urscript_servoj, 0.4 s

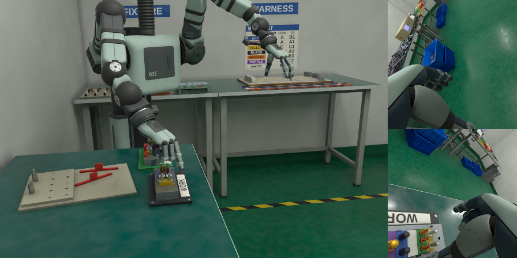R joints 125 16 -19 84 -27 -2 -22, 617 -343 85, 7 1 -100, 98 19 8, 57, tips 13 -7 104, 13 87 104, 5 37 63, -8 34 56. L joints 157 -15 -39 121 -40 -6 -5, 481 289 236, 0 0 -100, -100 0 0, 81, tips 13 10 103, 18 -89 104, 3 -89 105, -11 -90 102. Torso joints 686. Base. Camera 1299 -836 416, -73 63 -27, 66 75 -3
servoj([2.1855, 0.2768, -0.3279, 1.4668, -0.4750, -0.0295, -0.3831]) # right
rq_move(76) # right
set_thumb([0.013, -0.007, 0.104]) # right
set_index([0.013, 0.087, 0.104]) # right
set_middle([0.005, 0.037, 0.063]) # right
set_ring([-0.008, 0.034, 0.056]) # right
servoj([2.7428, -0.2555, -0.6721, 2.1059, -0.6972, -0.1119, -0.0902]) # left
rq_move(0) # left
set_thumb([0.013, 0.010, 0.103]) # left
set_index([0.018, -0.089, 0.104]) # left
set_middle([0.003, -0.089, 0.105]) # left
set_ring([-0.011, -0.090, 0.102]) # left
set_torso([0.686])
set_base([0.000, 0.000, 0.0000])

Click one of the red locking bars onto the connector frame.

servoj([2.2145, 0.2629, -0.3325, 1.5384, -0.4259, 0.0254, -0.3414]) # right
rq_move(65) # right
set_thumb([0.013, -0.008, 0.104]) # right
set_index([0.013, 0.089, 0.104]) # right
servoj([2.7432, -0.2551, -0.6727, 2.1071, -0.6975, -0.1114, -0.0914]) # left
set_base([0.000, 0.000, -0.0002])
